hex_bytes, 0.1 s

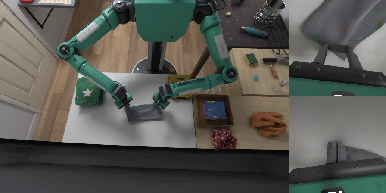R -137 950 303, 11 99 -9, 77 -3 64, 2. L 82 954 304, -16 98 -12, -69 -2 72, 48. Base. Camera 970, -1 93 37, 100 1 0

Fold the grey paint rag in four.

8117E57F5800800800F708008008008008008008F8800800800
